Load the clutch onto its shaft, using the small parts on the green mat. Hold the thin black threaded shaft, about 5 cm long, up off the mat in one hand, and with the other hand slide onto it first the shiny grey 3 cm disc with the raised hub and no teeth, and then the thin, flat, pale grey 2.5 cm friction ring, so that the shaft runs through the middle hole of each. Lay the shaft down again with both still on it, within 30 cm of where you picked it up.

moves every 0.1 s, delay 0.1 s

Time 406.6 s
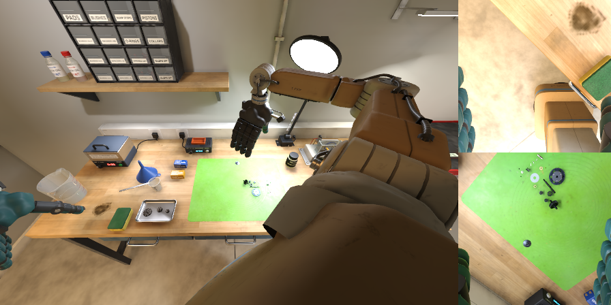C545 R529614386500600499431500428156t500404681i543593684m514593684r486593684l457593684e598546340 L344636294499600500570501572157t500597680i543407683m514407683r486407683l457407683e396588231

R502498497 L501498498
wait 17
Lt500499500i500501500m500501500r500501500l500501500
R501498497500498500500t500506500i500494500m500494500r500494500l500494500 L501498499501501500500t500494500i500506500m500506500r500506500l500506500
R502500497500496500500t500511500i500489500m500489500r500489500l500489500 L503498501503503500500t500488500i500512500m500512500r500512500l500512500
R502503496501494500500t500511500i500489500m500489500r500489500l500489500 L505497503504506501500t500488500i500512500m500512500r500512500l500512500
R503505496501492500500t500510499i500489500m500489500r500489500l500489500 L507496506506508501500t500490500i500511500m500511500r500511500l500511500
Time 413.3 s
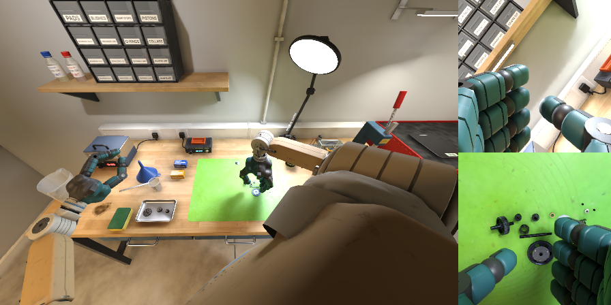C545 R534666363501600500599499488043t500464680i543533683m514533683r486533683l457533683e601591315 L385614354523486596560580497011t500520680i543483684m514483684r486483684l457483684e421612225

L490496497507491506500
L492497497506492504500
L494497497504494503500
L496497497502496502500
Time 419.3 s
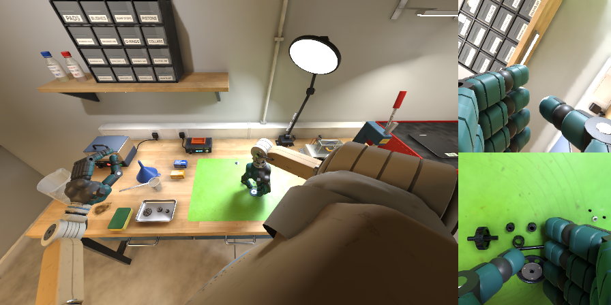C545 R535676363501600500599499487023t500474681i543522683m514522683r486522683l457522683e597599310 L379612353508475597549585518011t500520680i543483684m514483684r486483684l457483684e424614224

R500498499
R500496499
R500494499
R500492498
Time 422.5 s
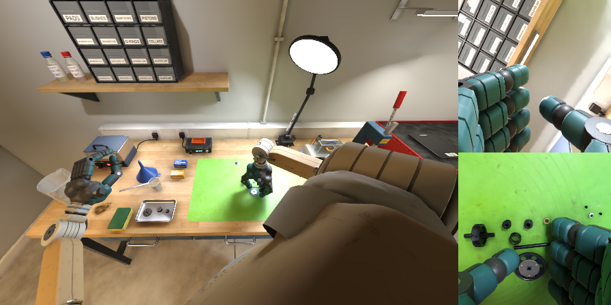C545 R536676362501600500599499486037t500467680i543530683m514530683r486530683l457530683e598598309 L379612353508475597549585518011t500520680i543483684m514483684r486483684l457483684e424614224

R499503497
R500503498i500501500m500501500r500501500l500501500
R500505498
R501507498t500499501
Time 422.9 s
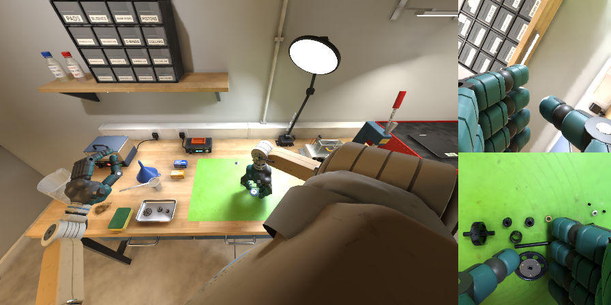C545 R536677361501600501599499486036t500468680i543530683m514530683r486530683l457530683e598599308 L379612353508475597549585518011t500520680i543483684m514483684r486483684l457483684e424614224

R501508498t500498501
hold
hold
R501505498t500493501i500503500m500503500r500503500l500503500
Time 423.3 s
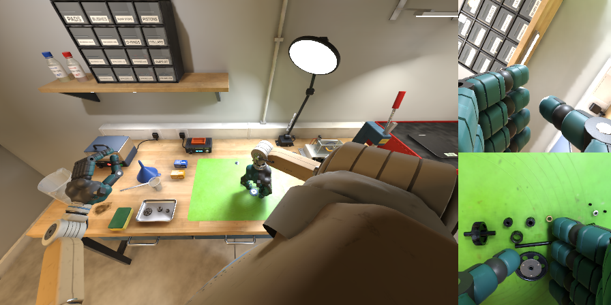C545 R537676361501600501599499486036t500468679i543531683m514531683r486531683l457531683e598599308 L381611354509475596549585518011t500520680i543483684m514483684r486483684l457483684e425613225

R501501498t500492502i500504501
R501497498t500491502i500504501
R501494498t500491502i500504501
R500491498t500492501i500501500
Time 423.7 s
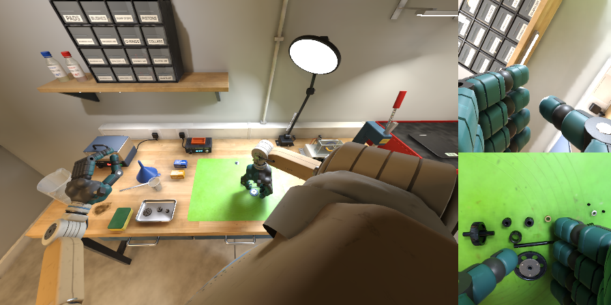C545 R536676361501600500599499486044t500464681i543533683m514533683r486533683l457533683e598599308 L379612353508475597549585518011t500520680i543483684m514483684r486483684l457483684e424613224

R500489498t500499500
R500492498t500502499
Rt500503499
hold
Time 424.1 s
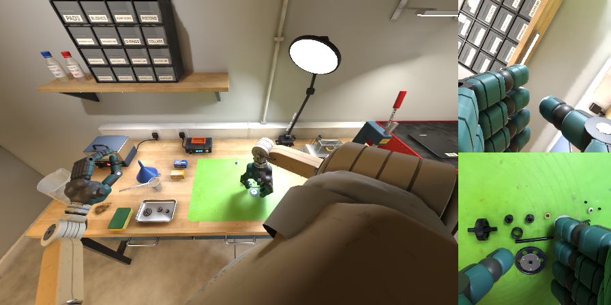C545 R536674361501600500599499486046t500461681i543534683m514534683r486534683l457534683e599597310 L379612353508475597549585518011t500520680i543483684m514483684r486483684l457483684e424614224

Rt500502500
Rt500503500i500498500m500498500r500498500l500498500
R500499499t500505500i500496500m500496500r500496500l500496500
R501500500t500505500i500496500m500496500r500496500l500496500
R501501501t500505500i500496500m500496500r500496500l500496500
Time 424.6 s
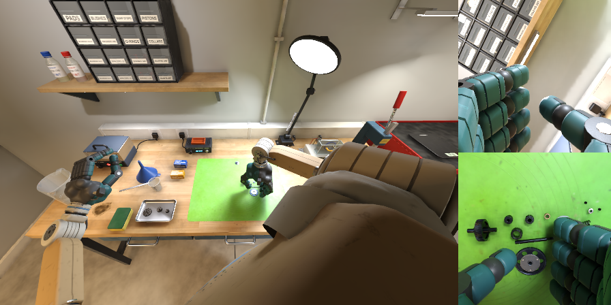C545 R536674361501600500599499486040t500465680i543531683m514531683r486531683l457531683e599597310 L379612353508475597549585518011t500520680i543483684m514483684r486483684l457483684e424614224

R501501501t500506499i500498500m500498500r500498500l500498500
R501500501t500502500
R501500500t500506499i500498500m500498500r500498500l500498500
R501501500t500512497i500495499m500495499r500495499l500495499
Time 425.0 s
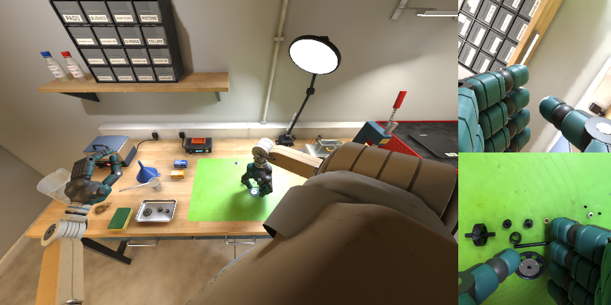C545 R536675362501600500599499486034t500469680i543529683m514529683r486529683l457529683e599597310 L379612353508475597549585518011t500520680i543483684m514483684r486483684l457483684e424614224

R500502499t500502500i500499500m500499500r500499500l500499500
R500502499t500497501
R500502499i500502501m500502501r500502501l500502501
hold
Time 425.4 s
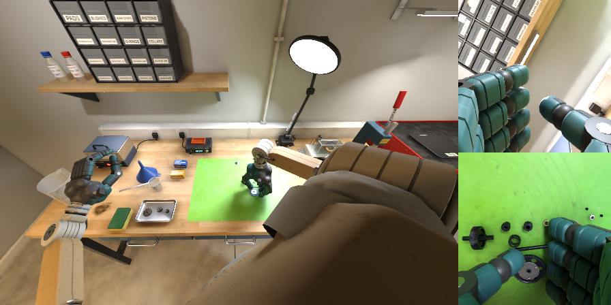C545 R536676362501600500599499486028t500473680i543526683m514526683r486526683l457526683e598598309 L379612353508475597549585518011t500520680i543483684m514483684r486483684l457483684e424614224

Rt500497501
Rt500497500
hold
Rt500497500i500501500
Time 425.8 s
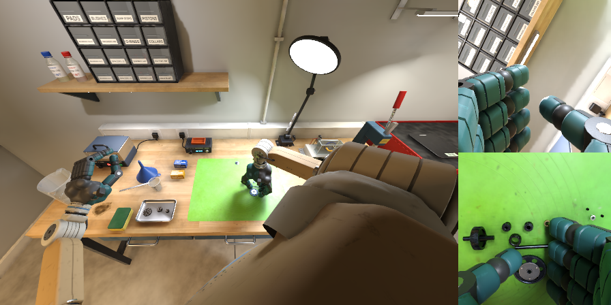C545 R536676363501600500599499486031t500470680i543527683m514527683r486527683l457527683e598599309 L379612353508475597549585518011t500520680i543483684m514483684r486483684l457483684e424614224

Rt500497501
hold
hold
R501498499
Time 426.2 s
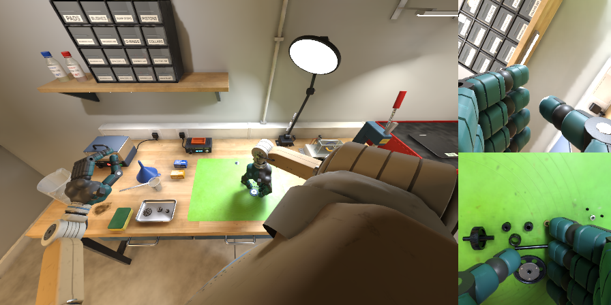C545 R536676363501600500599499486032t500469680i543527683m514527683r486527683l457527683e598599309 L379612353508475597549585518011t500520680i543483684m514483684r486483684l457483684e424614224

R501497499
R501497499500501501500
R502497499500502502500t500501500
R502497499500502502500
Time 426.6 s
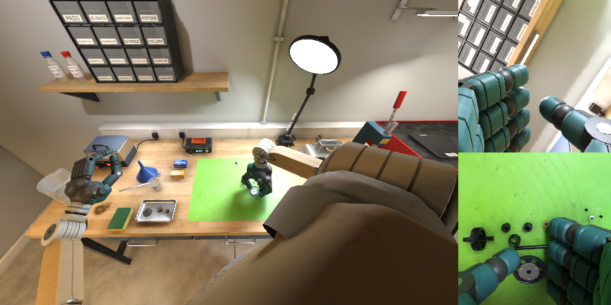C545 R537676363500600500599500485034t500468681i543527684m514527684r486527684l457527684e598598309 L379612353508475597549585518011t500520680i543483684m514483684r486483684l457483684e424614224

R502498500501502501500
hold
R500499499
R500499499
hold
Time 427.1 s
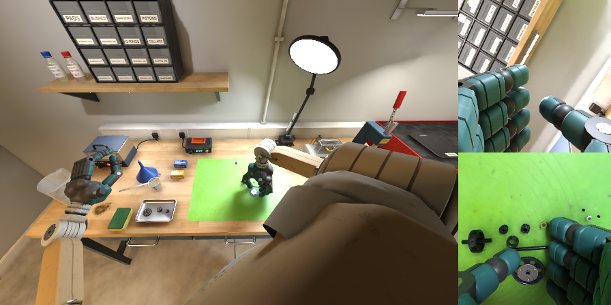C545 R537676363499600500599501483033t500469681i543528684m514528684r486528684l457528684e600596309 L379612353508475597549585518011t500520680i543483684m514483684r486483684l457483684e424614224

hold
R500499498500502500500
R500499498500503501500
R500499499500502501500
R501499499500501500500
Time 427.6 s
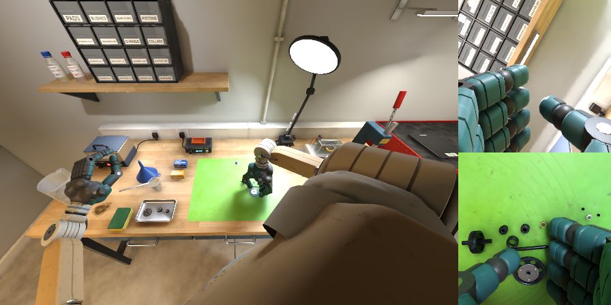C545 R537676363499600501598502481033t500469681i543528684m514528684r486528684l457528684e600596309 L379612353508475597549585518011t500520680i543483684m514483684r486483684l457483684e424614224

hold
hold
Rt500502500i500499500
Rt500504499m500498500r500498500l500498500
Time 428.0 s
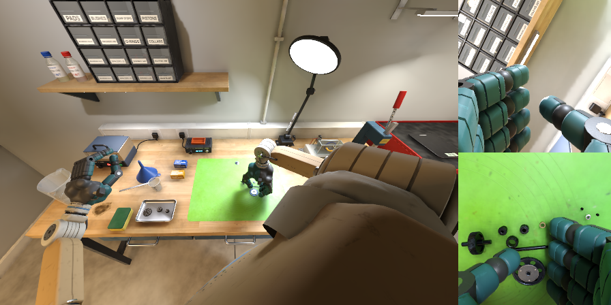C545 R537676363499600501598501480033t500469681i543528684m514528684r486528684l457528684e600596310 L379612353508475597549585518011t500520680i543483684m514483684r486483684l457483684e424614224

Rt500508498i500497499m500497499r500497499l500497499
Rt500513496i500495499m500495499r500495499l500495499
Rt500517494i500492498m500492498r500492498l500492498
Rt500518493i500492498m500492498r500492498l500492498
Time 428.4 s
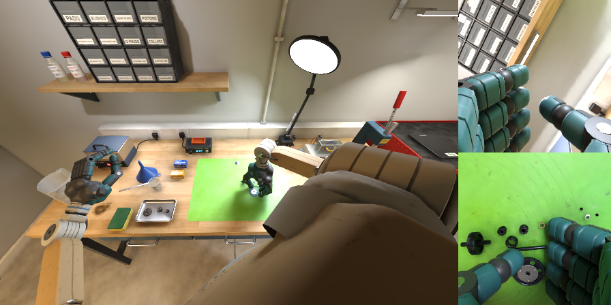C545 R537676363499600501598501480025t500474679i543525683m514525683r486525683l457525683e600596309 L379612353508475597549585518011t500520680i543483684m514483684r486483684l457483684e424614224

Rt500516494i500493498r500493498l500493498
Rt500515494m500493498
Rt500514495i500494498m500494498r500494498l500494498
hold
Rt500513495
hold
R500498498
R500496498
R500494499
R500492499
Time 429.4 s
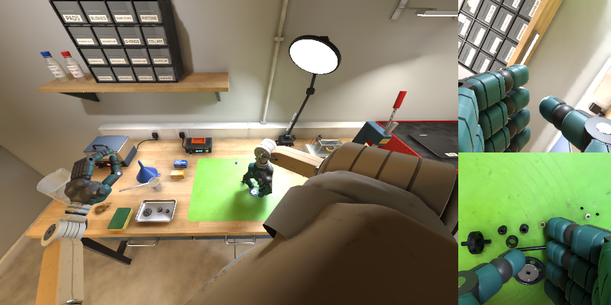C545 R537676363499600500598501480024t500475679i543525683m514525683r486525683l457525683e600596309 L379612353508475597549585518011t500520680i543483684m514483684r486483684l457483684e424614224

R500489498
R500485498
R501485499
R501488499
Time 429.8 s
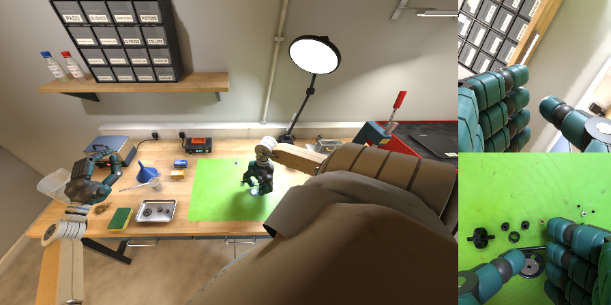C545 R537672363499600501598502480024t500475679i543525683m514525683r486525683l457525683e602592311 L379612353508475597549585518011t500520680i543483684m514483684r486483684l457483684e424614224

R500492499
hold
R500498498
hold
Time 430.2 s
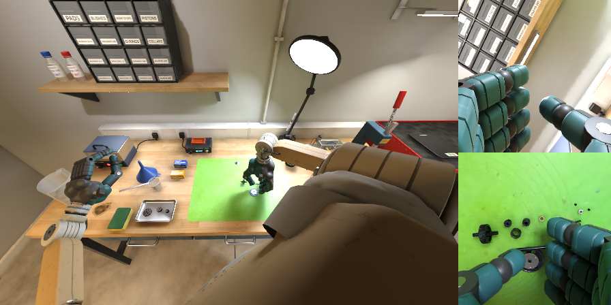C545 R537669363499600500598502480024t500475679i543525683m514525683r486525683l457525683e603590313 L379612353508475597549585518011t500520680i543483684m514483684r486483684l457483684e424614224

R501497499
R500492499
R500486499
R498480499501499501500
R495475499501497501500
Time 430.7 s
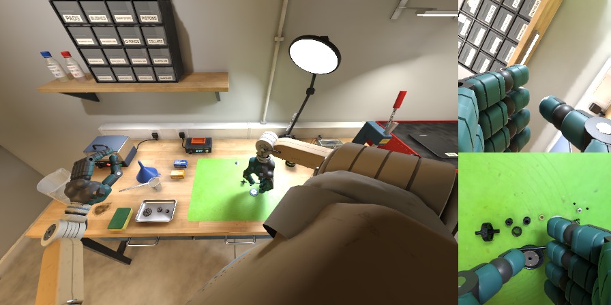C545 R537666363499600500598502480024t500475679i543525683m514525683r486525683l457525683e604587315 L379612353508475597549585518011t500520680i543483684m514483684r486483684l457483684e424614224

R490473500502495502500
R484474500503492503500
R479478500504489504500
R476483501505487505500
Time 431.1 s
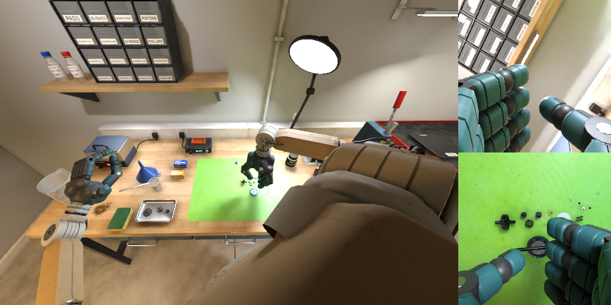C545 R532656363495600503599505488024t500475679i543525683m514525683r486525683l457525683e606578320 L379612353508475597549585518011t500520680i543483684m514483684r486483684l457483684e424614224

R474486501506486506500
R472487501506485506500
R471486501506485506500
R471486500506486506500
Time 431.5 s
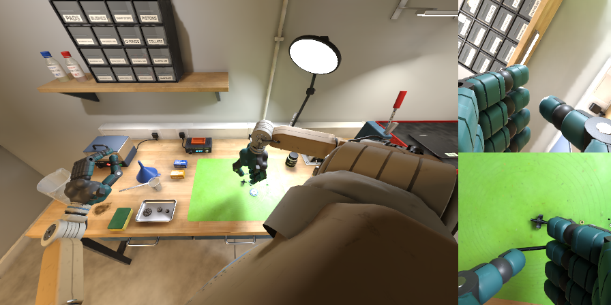C545 R521650364486599510599513510024t500475679i543525683m514525683r486525683l457525683e604579322 L379612353508475597549585518011t500520680i543483684m514483684r486483684l457483684e424614224

R470486500507487507500
R469486500507487507500
R467485500507486507500
R467485500507487507500
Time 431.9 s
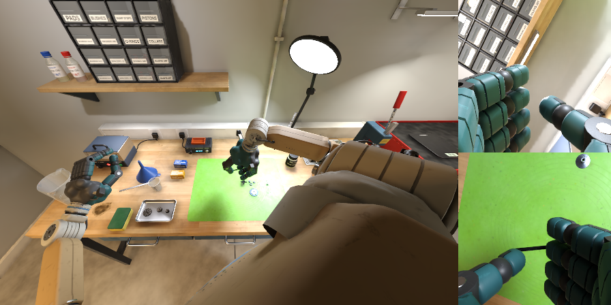C545 R507644365474595515593520532024t500475679i543525683m514525683r486524683l457525683e600585322 L379612353508475597549585518011t500520680i543483684m514483684r486483684l457483684e424614224

R466485500507488507500
R465484499508487508500
R464484499508487508500
R463484499508488508500
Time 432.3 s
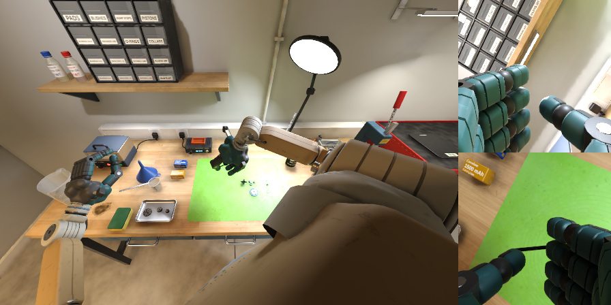C545 R492638366461590519582525552024t500475679i543525683m514525683r486525683l457525683e593593322 L379612353508475597549585518011t500520680i543483684m514483684r486483684l457483684e425614224

R461483499508489509500
R461483498508489509500
R460483497508488509500
R459482496509488509500
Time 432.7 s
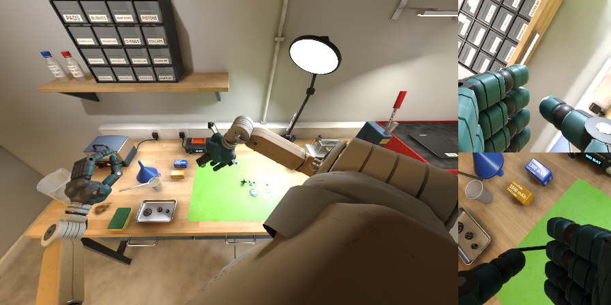C545 R474631366446582520567527569024t500475679i543525683m514525683r486525683l457525683e582602321 L379612353508475597549585518011t500520680i543483684m514483684r486483684l457483684e425614224

R459482496509490509500
R458482496509490509500
R457481494509490508500
R457481493509490508500
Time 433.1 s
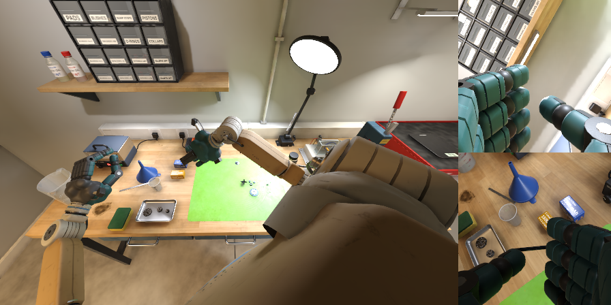C545 R456624365433571520551525583024t500475679i543525683m514525683r486525683l457525683e568611319 L380612353508475597549585518011t500520680i543483684m514483684r486483684l457483684e425614224

R458481492509490508500
R458481491510490508500
R458480490510491507500
R459480488510491507500
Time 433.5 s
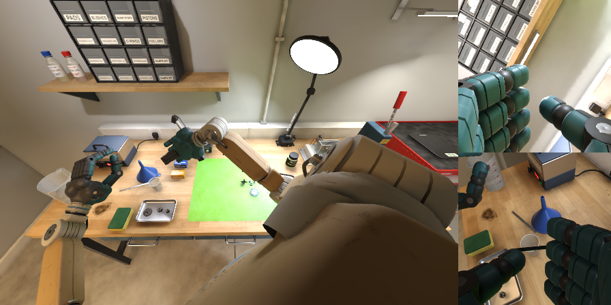C545 R437616363422560518534517592024t500475679i543525683m514525683r486524683l457524683e550618315 L380612353508475597549585518011t500520680i543483684m514483684r486483684l457483684e425614224

R460480487510491507500
R460481486510491506500
R463483487509493505500
R466487488508494504500
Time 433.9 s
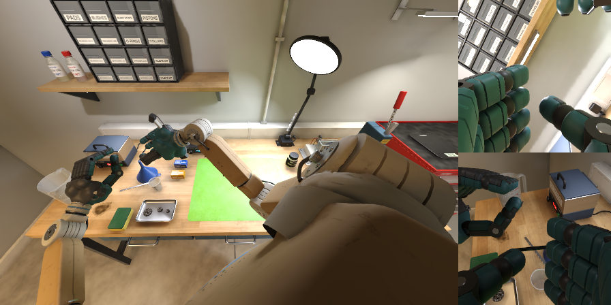C545 R418608358414549515520505598024t500475679i543525683m514525683r486524683l457524683e533620310 L380612353508475597549585518011t500520680i543483684m514483684r486483684l457483684e426614224

R470492492506495503500
R474496495504497502500
R478500499
R481504501500500501500
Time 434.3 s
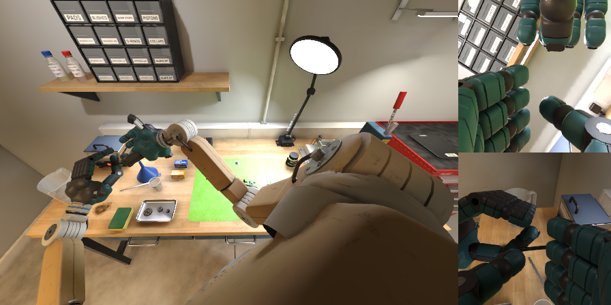C545 R404605355411544513512496599024t500475679i543525683m514525683r486524683l457524683e520620306 L380612353508475597549585518011t500520680i543483684m514483684r486483684l457483684e426614224

R484504501
R487503501
R491501500
R495501499
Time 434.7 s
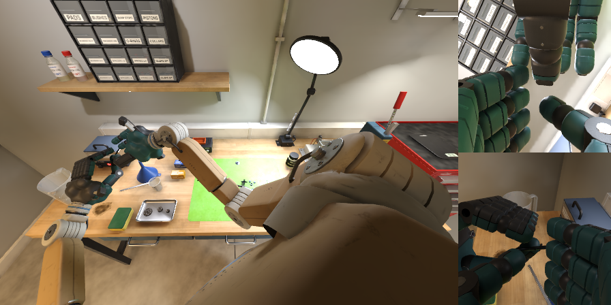C545 R397607356411543513512496599024t500475679i543525683m514525683r486524683l457524683e514618305 L380612353508475597549585518011t500520680i543483684m514483684r486483684l457483684e426614224

R498499499
hold
hold
hold
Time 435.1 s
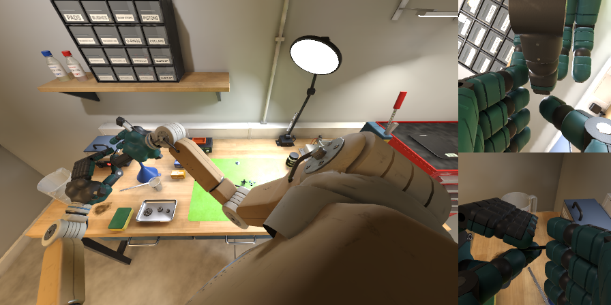C545 R395608356411544513513496599024t500475679i543525683m514525683r486524683l457524683e513618305 L380612353508475597549585518011t500520680i543483684m514483684r486483684l457483684e426614224

hold
R499500500
R497502501
R495502501
R494501501
R495501501
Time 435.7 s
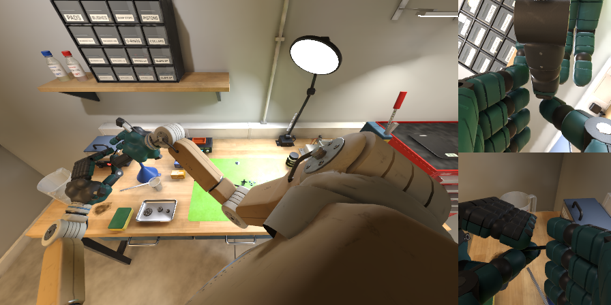C545 R393609357411544513512496599024t500475679i543525683m514525683r486524683l457524683e512617305 L380612353508475597549585518011t500520680i543483684m514483684r486483684l457483684e426614224

R495500500
R496500499
R498499499
hold
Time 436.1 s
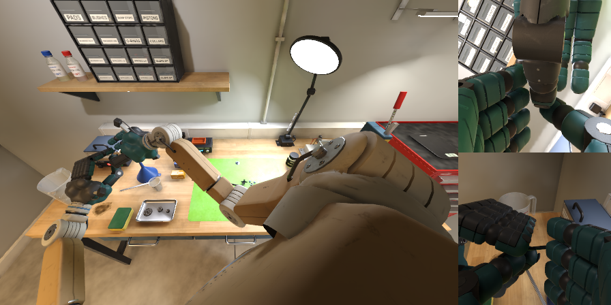C545 R391610358411544513512496599024t500475679i543525683m514525683r486524683l457524683e510617305 L380612353508475597549585518011t500520680i543483684m514483684r486483684l457483684e426614224

R500498499
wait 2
Li500503500m500503500r500503500l500503500
Li500505500m500505500r500505500l500505500
Li500505500m500505500r500505500l500505500
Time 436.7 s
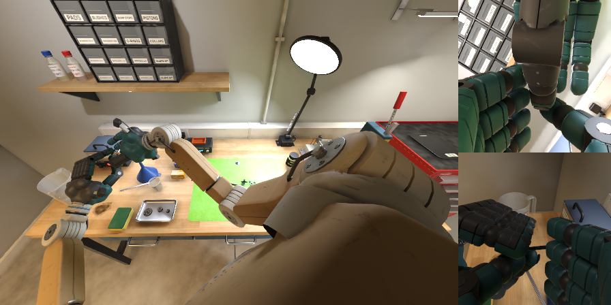C545 R390610358411544513512496599024t500475679i543525683m514525683r486524683l457524683e510616305 L380612353508475597549585518010t500520680i543484684m514484684r486484684l457484684e426614224

Li500506500m500506500r500506500l500506500
Li500505500m500505500r500505500l500505500
Lt500496498i500501499m500501499r500501499l500501499
Lt500499500i500502500m500502500r500502500l500502500
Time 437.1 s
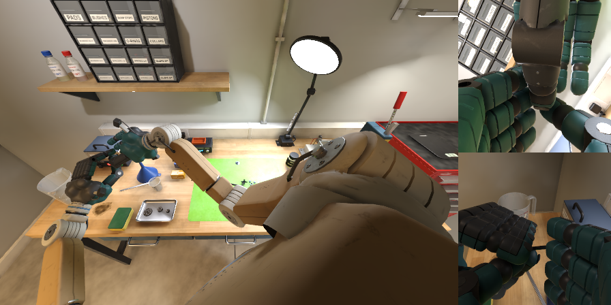C545 R390610358411544513512496599024t500475679i543525683m514525683r486524683l457524683e510616305 L380612353508475597549585518002t500519680i543491683m514491683r486491683l457491683e426614224

Lt500494498i500503499m500503499r500503499l500503499
Lt500489495i500505498m500505498r500505498l500505498
Lt500483493i500507497m500507497r500507497l500507497
Lt500490496i500504498m500504498r500504498l500504498
R501499499 Lt500490496i500504498m500504498r500504498l500504498
Rt500508497i500497499m500497499r500497499l500497499 Lt500489495i500505498m500505498r500505498l500505498
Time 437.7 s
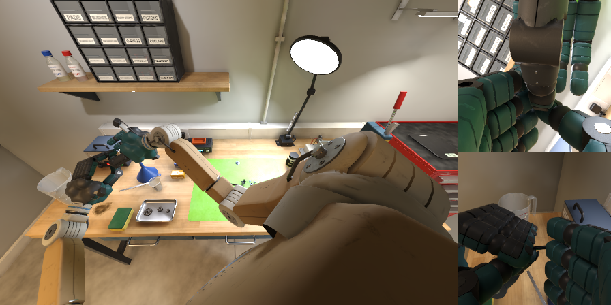C545 R390610357411543513512497599024t500475679i543524683m514524683r486524683l457524683e510616305 L380612353508475596549585518000t500515678i543494682m514494682r486494682l457494682e426614224

Rt500500499i500501500m500501500r500501500l500501500 Lt500488495
Rt500494501i500504501m500504501r500504501l500504501 L501497498
Rt500493502m500505501 Li500505498m500505498
Rt500493502 Lt500493497i500503499m500503499r500503499l500503499
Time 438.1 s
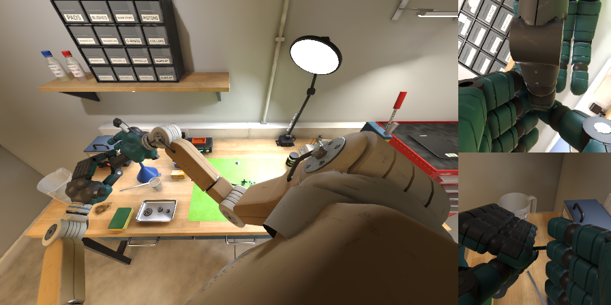C545 R391610358411543513512497599028t500472679i543526683m514526683r486526683l457526683e510617305 L380612353508475596549585518000t500514678i543494682m514494682r486494682l457494682e426614224

Rt500494501i500502500m500502500r500502500l500502500 Lt500498500i500501500m500501500r500501500l500501500
Rt500495501
Lm500502499
Lt500496499m500503499
